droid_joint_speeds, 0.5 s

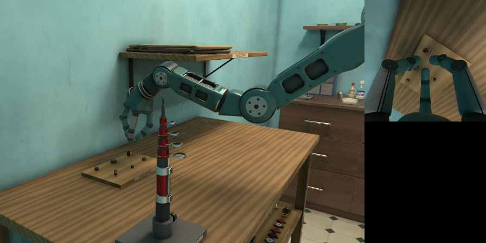R joints -8 44 66 -13 -56 -165, 728 64 87, 28 -2 -96, -96 8 -28, 19, tips 0 -18 152, 16 9 153, -15 9 152. Torso joints 612. Base. Camera 144 834 378, 45 -86 -25, -88 -47 2

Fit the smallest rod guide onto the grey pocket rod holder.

[0.03, 0.14, -0.59, -0.04, 0.45, 0.08, 0.87, 0.000, 0.000, 0.000, 0.000, 0.000, 0.000, 0.000, 0.000, 0.000, 0.000, 0.000, 0.000, 0.000]
